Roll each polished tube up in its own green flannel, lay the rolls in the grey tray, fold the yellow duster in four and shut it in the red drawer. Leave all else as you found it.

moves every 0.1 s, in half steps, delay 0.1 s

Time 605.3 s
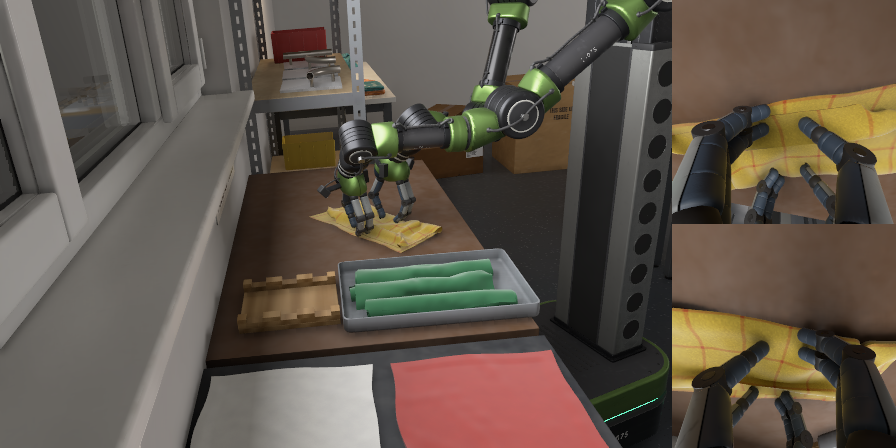C523 R526637582494599492579500439031t500475645i512523646m488523647e598599641 L505637569509600504463500593031t500525645i512477646m488476646e593574561

Ri500501501 L504510501i500499501
Lt500496499i500502500m500503499
Rt500501500 Lt500493498i500505499m500506498
Lt500490497i500507499m500508498
Ri500502502 Lt500493498i500505500m500506499
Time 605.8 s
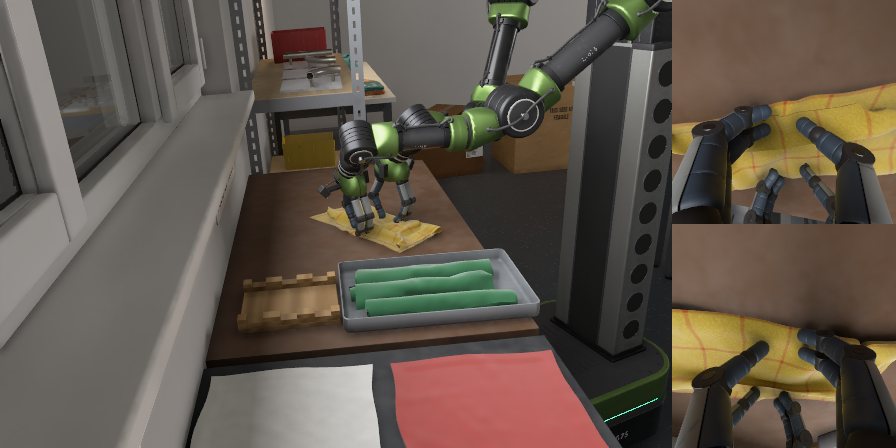C523 R526637582494599492579500439030t500475645i512523646m488523647e598599641 L505638569509600504463500593021t500519643i512481644m488481645e592574561

L504506501t500497500i500502501m500503500
Lt500501501m500500501
Lt500502502i500498502
Rt500504500i500498501m500495500 Lt500500501i500500502m500501501
R501504503t500505500i500496501 Lt500490497i500507499m500508498
Rm500495500 Lt500480491i500515495m500517494
Rt500505500i500496500m500495500 Lt500476487i500519492m500520491
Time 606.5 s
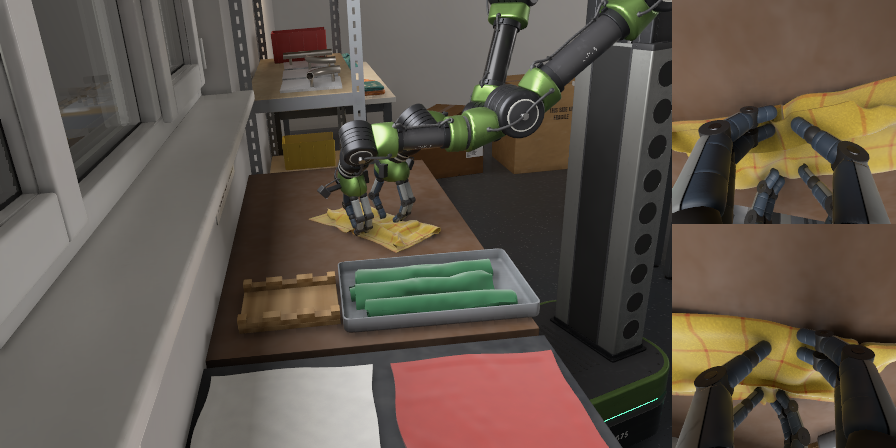C523 R526637582494599492579499439024t500479645i512521646m488519647e598599641 L505638569509600504463500593008t500512642i512487644m488487645e592574561

R501504503t500505500i500496500m500495500 L504504501t500482490i500516494m500517493
Rt500505500i500496500m500495500 L504504501t500483491
Rt500505500m500494500
Rt500505500i500497501m500494500 L504506501
Rt500505500i500497501m500494500 Li500515494m500516493
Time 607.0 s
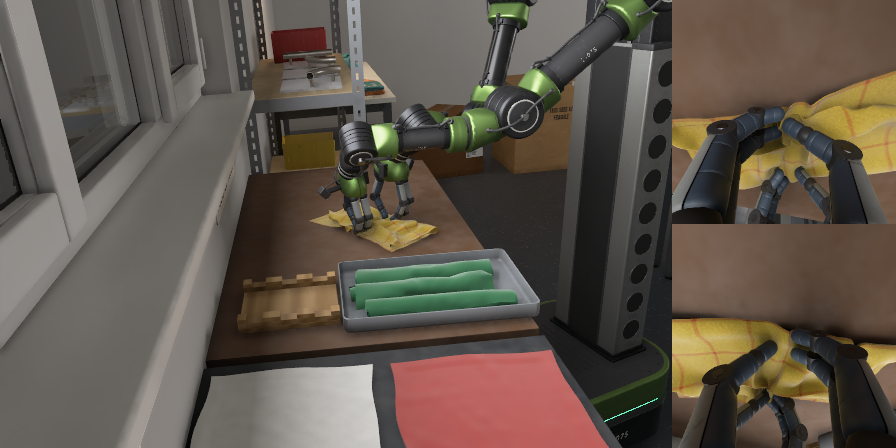C523 R526637582494599492579500438012t500485646i512516646m488513647e598599641 L505638569509600504463499593000t500507640i512492643m488492643e592574561

Rt500505500i500496501m500493499 Lt500482491
Rt500505500i500496500m500493499
Rt500506500i500495500m500493499 L504508501
R502504501t500506500i500495500m500494500 Lt500482490
R502504501t500501499m500494499 Li500516493m500517492
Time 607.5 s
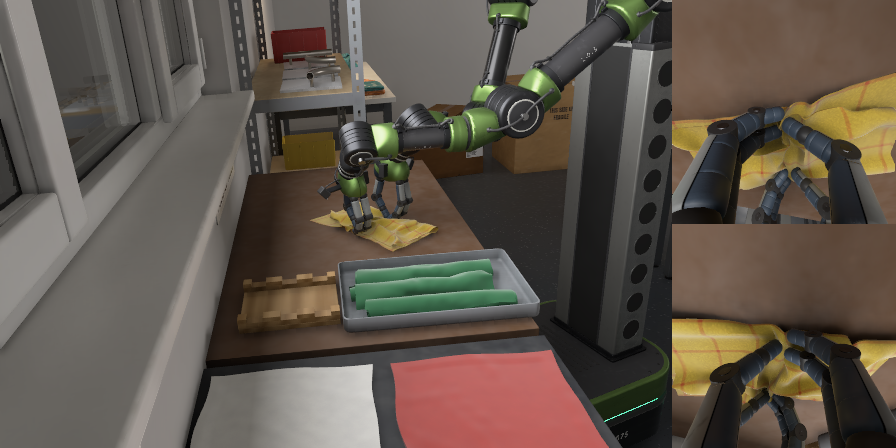C523 R526637583494599492579500438002t500490646i512511647m488506647e598599641 L505638569509600504463499593000t500506641i512492643m488492644e592574561

Ri500495500m500496499 L504506501
Ri500494500m500498499
hold
Ri500494500
R501504503t500507497i500495498m500494497 L504508501
Rt500518491i500487493m500485492 Lt500481490
Rt500528484i500480488m500477488
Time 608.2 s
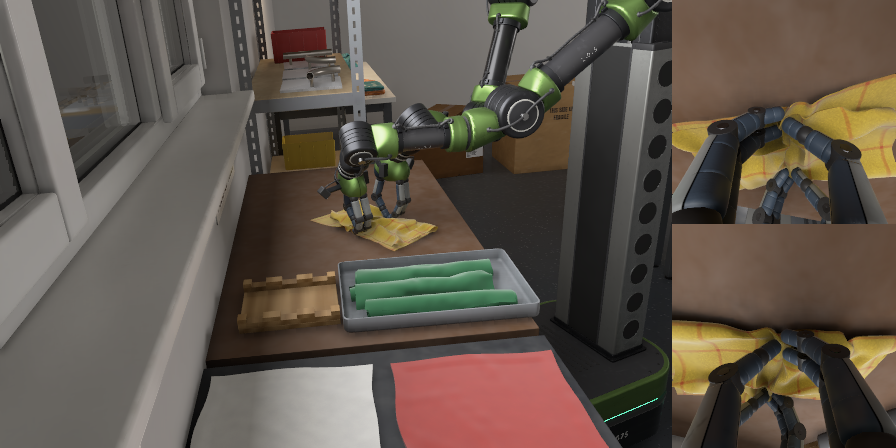C523 R526637582494599492579500439000t500490645i512504646m488503646e598599641 L505638569509600504463499593000t500506641i512492643m488492644e592574561

Rt500530482i500478487m500476487
L504506500t500481489
Rm500478487
hold
R502504501
L504508501
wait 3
R502502501 L504504500
R502498501 L504502500
R502494501 L504496500
R501488503 L504488500499500497500
R501478503 L504478500499498497500i500517493
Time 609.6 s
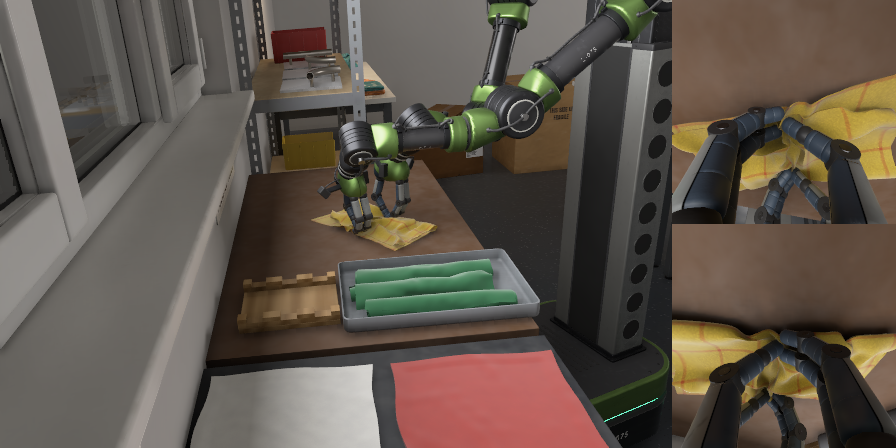C523 R526637582494599492579500439000t500491645i512504646m488501646e598599641 L505638569509599504463499593000t500506641i512492644m488492644e593574561

R501468503 L504466501m500517492
R501458503 L504456501500496500500
R501452503500498500500 L504450501500496500500i500517492
R501444503500496500500 L504442500500494500500t500481489
R501438503500494500500 L503438499500492500500
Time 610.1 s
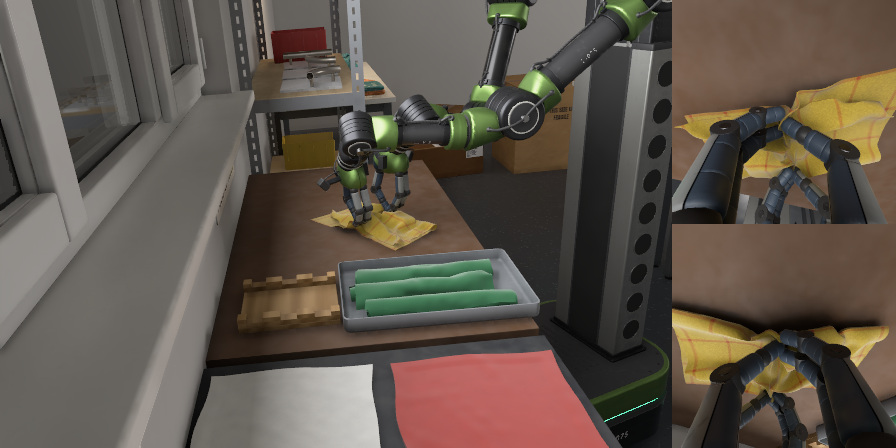C523 R526630583494599492579500439000t500491645i512504646m488501646e597598640 L506631569510599504461500592000t500506641i512493644m488493644e593575561

R501440503500494500500 L503438497500492500500
R501444503500494500500 L503444499500492500500
R501456503 L504454500
R501468503 L504466500
R501480503500498500500
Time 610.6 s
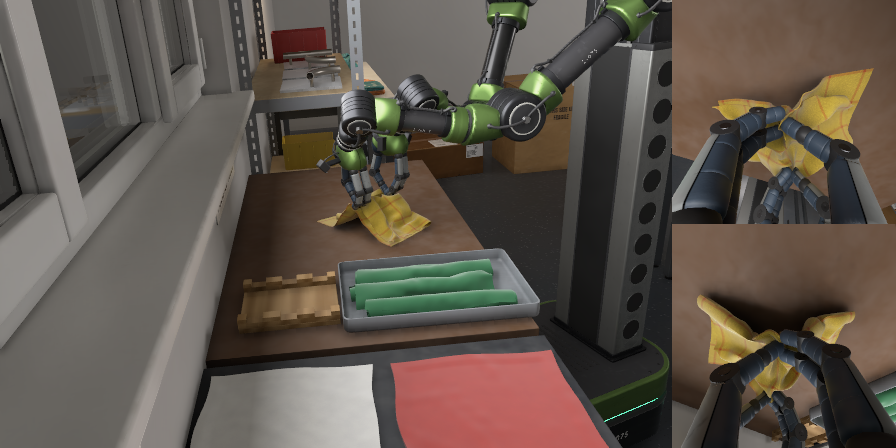C523 R526620583494599491581500442000t500491645i512504646m488501646e596597638 L506620569510599504457500590000t500506641i512493644m488493644e594576561

L502490501
hold
R502498501
hold
L502498501
R502498501 L502498501500498500500
R502494501 L503492499
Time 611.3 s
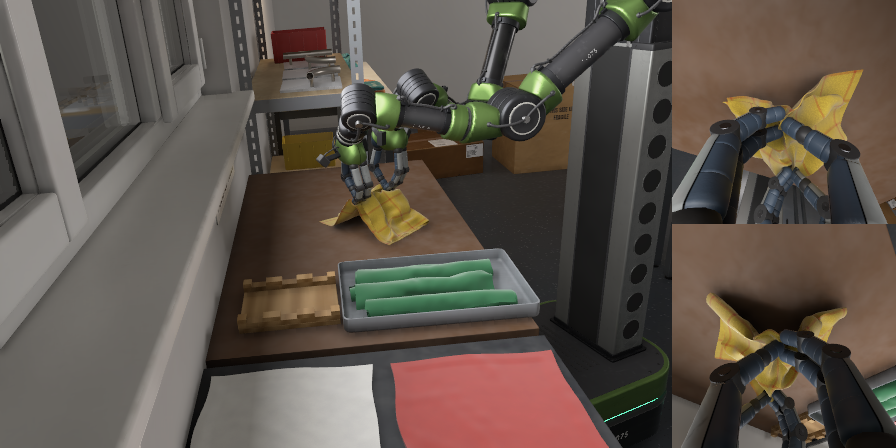C523 R526618583494599491582500442000t500491645i512504646m488501646e595597638 L506619569510599505456500590000t500506641i512493644m488493644e594575561

R500486500500498500500 L503486499500496500500
R500474500500496500500 L503472497500496500500
R500462500500492500500 L503460497500494500500
R500450500500490500500 L504448495500492500500
R500440500500488500500 L505440493500490500500
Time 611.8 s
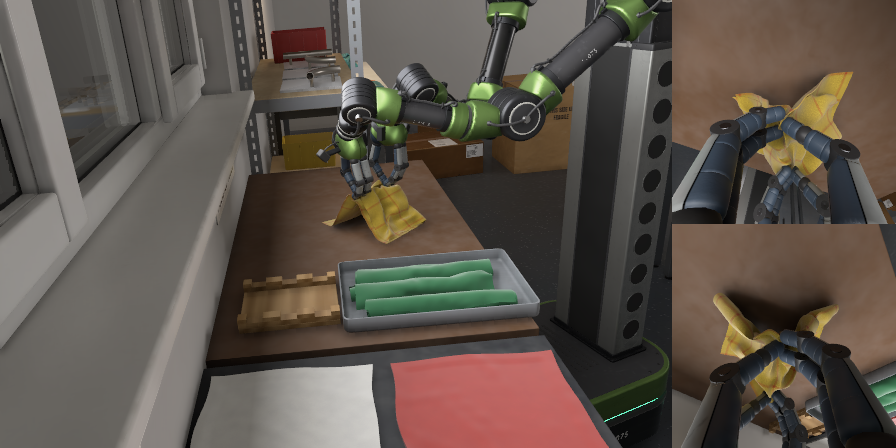C523 R525613583495599491584500445000t500491645i512504646m488501646e594596637 L506614568510599505454500589000t500506641i512493644m488493644e593575561

R498438499500488500500 L504436491500486500500
R497440497502486501500 L505436487500484500500
R492448493502482501500 L507444481500480500500
R489456489500478500500 L507454475500476500500
R485468483500474500500t500527483 L510468469500470500500
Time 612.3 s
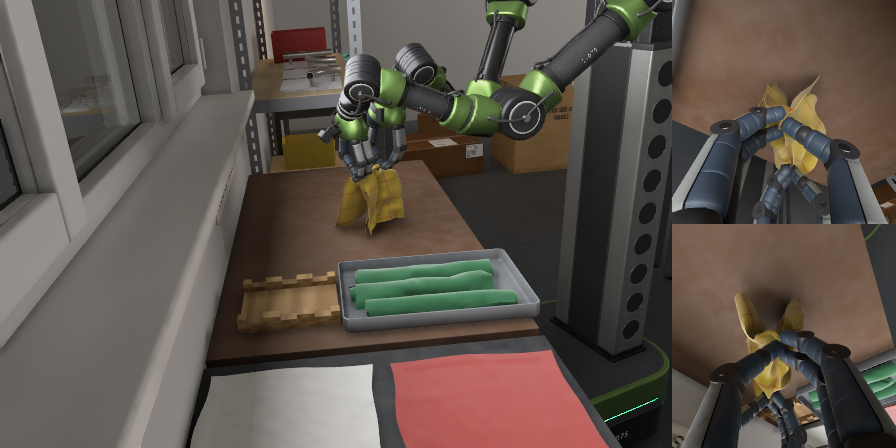C523 R524603582495600491589500454000t500492645i512504646m488501646e591593634 L507602565509599506444500583000t500506641i512493644m488493644e593575559

R482478480500470500500 L511478466500466500500
R479484477500468500500 L510484463500464500500
R479488477499466502500 L511488461498464499500
R478488474499466502500 L511488459498462499500
R480488475497466501500 L511488459498462499500
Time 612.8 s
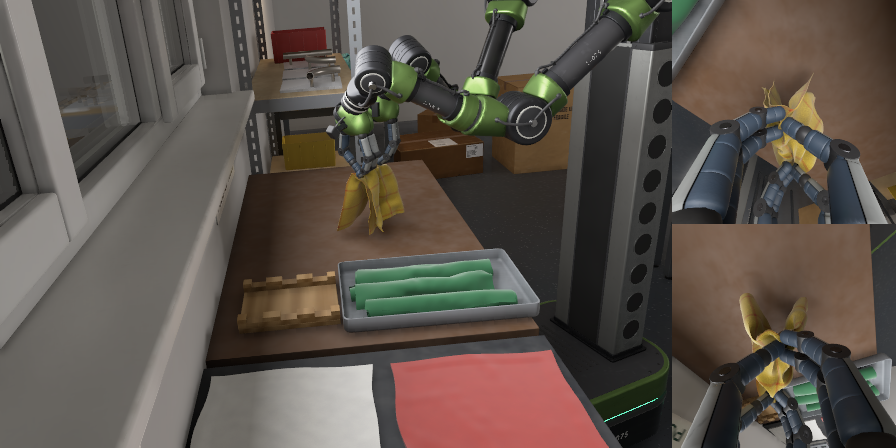C523 R520600577497600491597500474000t500492644i512504646m488501646e588590632 L508599558508599508426500567000t500505641i512493644m488493644e596577557

R480488475498466499500 L511488459500462500500
R480488475498464499500 L511490459500462500500
R477488476500464500500 L511490459500462500500
R477488476499466502500 L511490459499462502500
R479490477499468502500 L510488463499464502500
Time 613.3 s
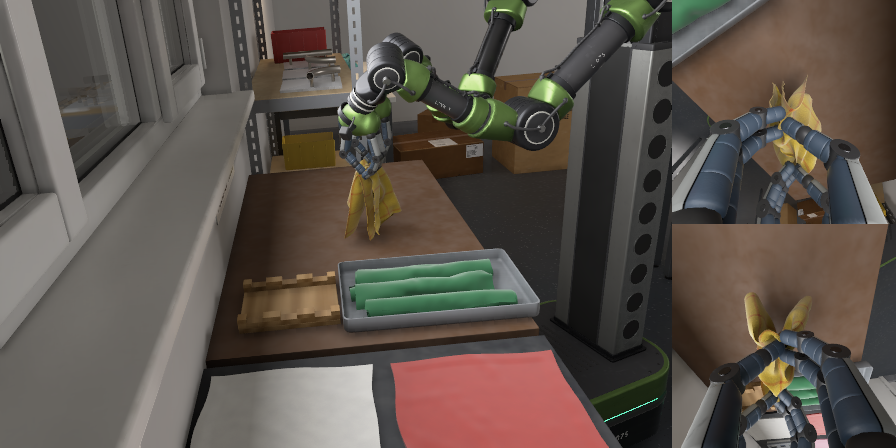C523 R516598572500600490600500497000t500492644i512504646m488501646e584588630 L510597550505599509411500546000t500505641i512493644m488493644e599580554

R482490480499472502500 L510490468500468500500
R487492484500478500500m500482489 L507492475498476499500
R491494490500484500500 L506494483498482499500
hold
L504496495
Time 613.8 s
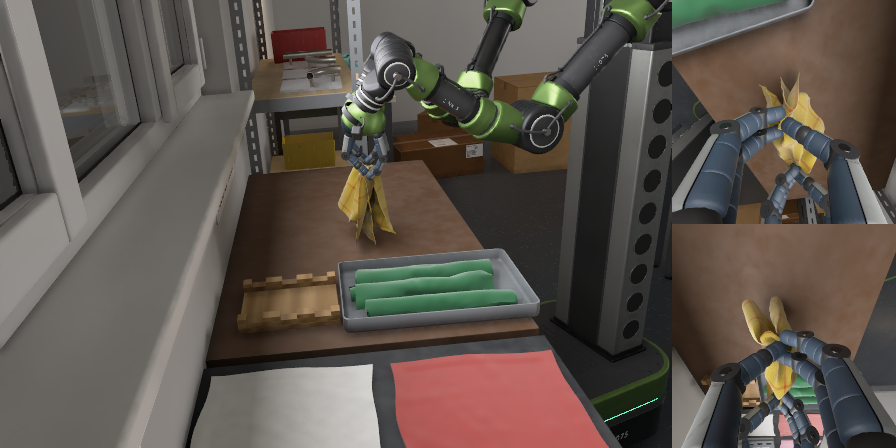C523 R513596569501600491599500512000t500494643i512504646m488497644e582585629 L511596545504599510405500531000t500505641i512493644m488493644e600581553

hold
hold
hold
hold
hold
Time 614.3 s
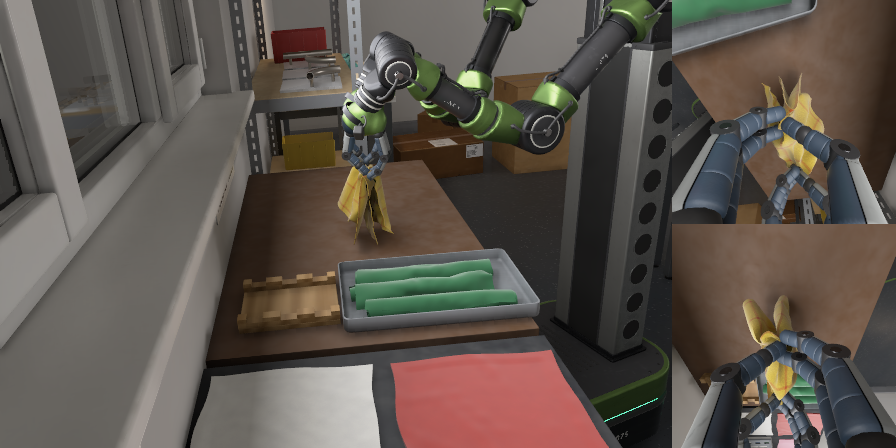C523 R513596569501600490599500512000t500494643i512504646m488497644e582585629 L511596544504599509405501530000t500505641i512493644m488493644e600581553

hold
hold
hold
hold
hold
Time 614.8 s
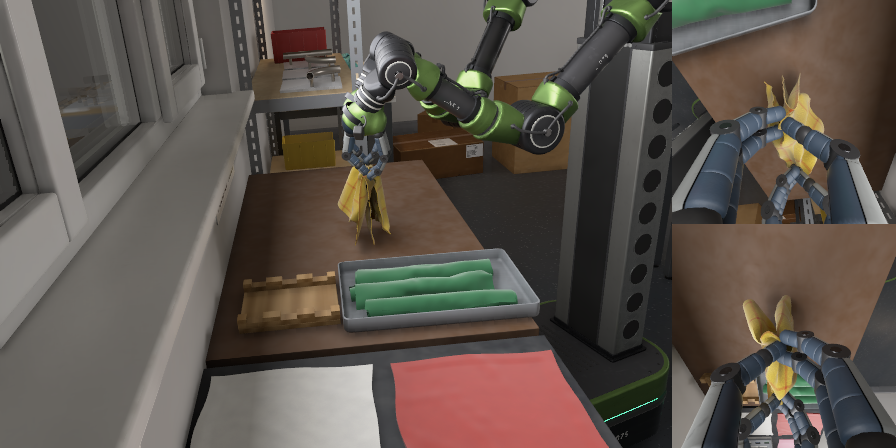C523 R513596569501600490599500512000t500494643i512504646m488497644e582585629 L511596544504599509405501530000t500505641i512493644m488493644e600581553

hold
hold
hold
hold
hold
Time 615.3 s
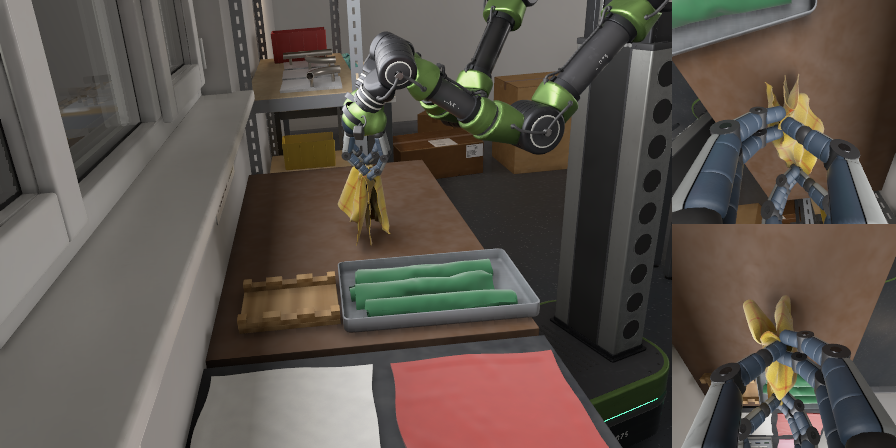C523 R513596569501600490599500512000t500494643i512504646m488497644e582585629 L511596544504599509405501530000t500505641i512493644m488493644e600581553

hold
hold
hold
hold
hold
